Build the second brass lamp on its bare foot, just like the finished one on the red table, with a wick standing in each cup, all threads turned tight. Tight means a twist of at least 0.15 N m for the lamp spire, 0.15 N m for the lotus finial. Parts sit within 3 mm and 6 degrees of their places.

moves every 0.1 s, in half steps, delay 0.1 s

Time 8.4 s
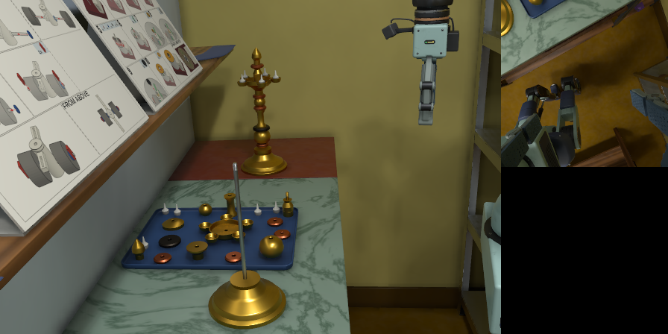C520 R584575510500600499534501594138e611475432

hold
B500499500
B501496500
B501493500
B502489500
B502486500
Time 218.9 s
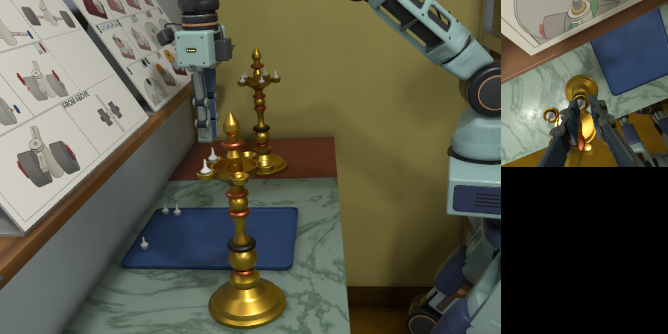C520 R474568489495600501528500596019e556501529

R494544592504500514500e541470555
R494554590504500514500
R494558590504500514503
R494556590504500516503
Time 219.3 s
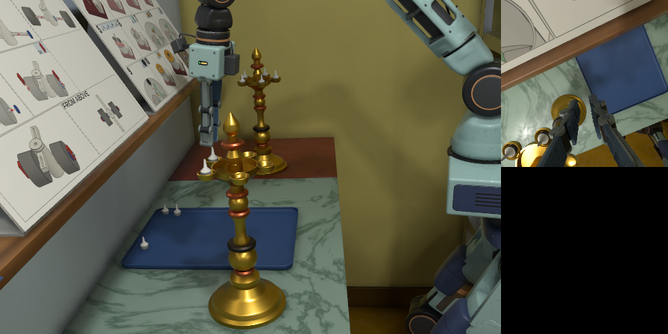C520 R473579509485599504528500596020e564496540

R494556592504500516500
R494554590504502514500
R494556590504502514500
R492554588504500516500e517500534
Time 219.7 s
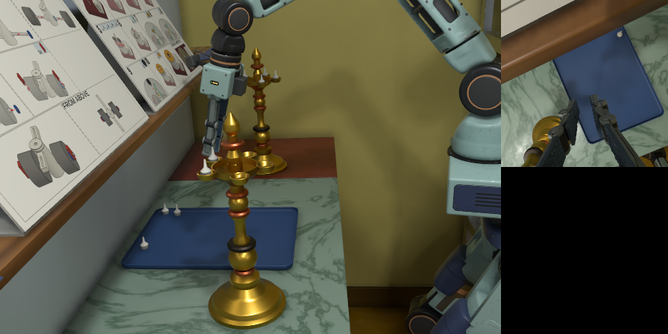C520 R472591529474596507529501596022e569494547

R494554590506500516500e513504534
R494556590506500514500
R494556592504500514500
R490556590504502514500
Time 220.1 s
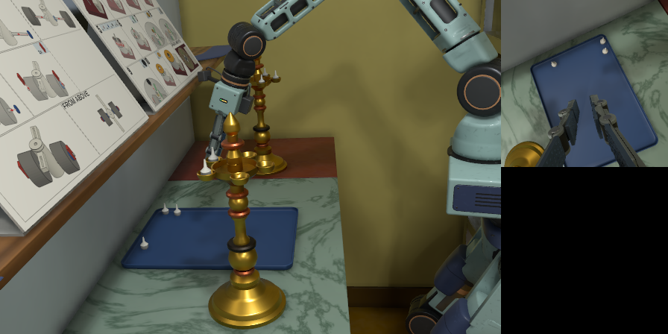C520 R470604549463592511529500596022e571495554

R486558586504502514500
R473564582506500516500
R461562575504500514500
R445564561504500512500
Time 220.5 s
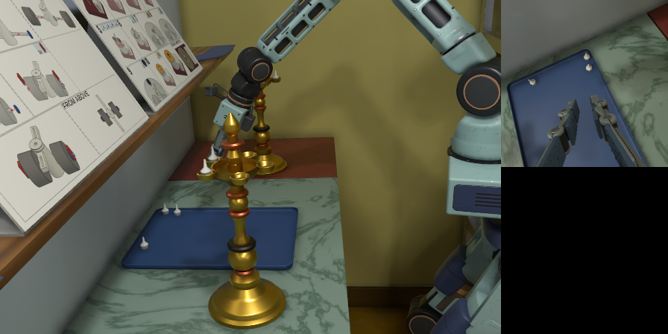C520 R465617567454588513529501596022e566502559

R433564551504502512500
R425558533504502510500e442566505
R422552523504500510500
R438538515
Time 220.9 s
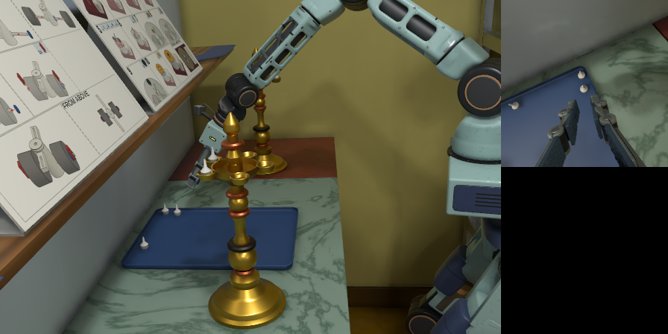C520 R450630576448584516529500596022e555516562

R456524507502502504500
R476510502
hold
hold
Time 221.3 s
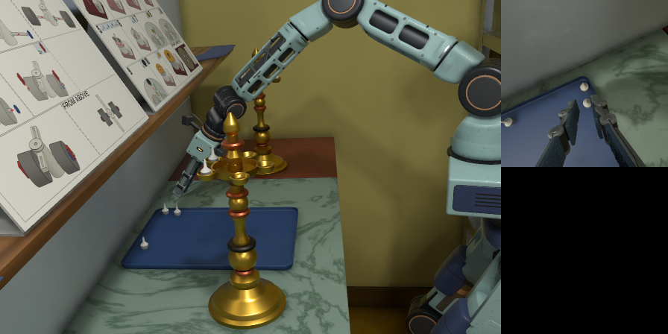C520 R444634577447583517530500595022e551522562

hold
R488518502
R478538506
R476548508
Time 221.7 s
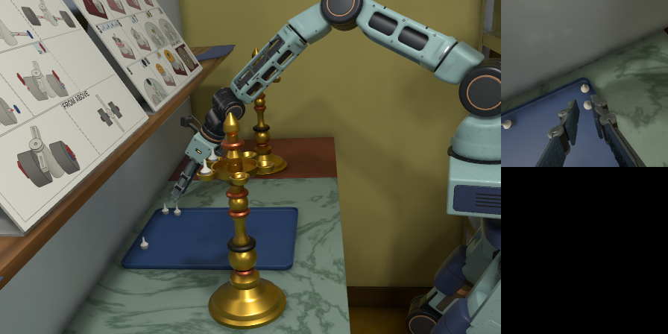C520 R441637577447583517530500595022e548526562

R482542506
R490528502
R496516500
R500506502
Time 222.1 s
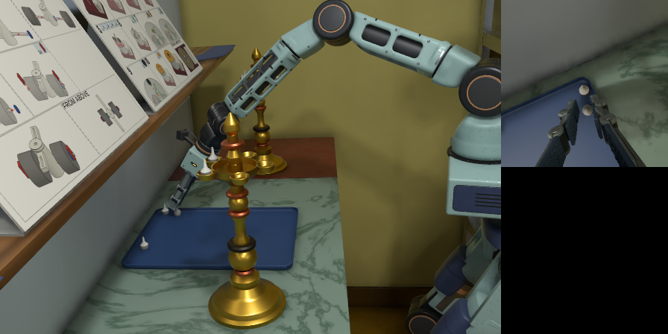C520 R439644578447583517530500595022e545532562

hold
hold
R500500498500500502485
hold
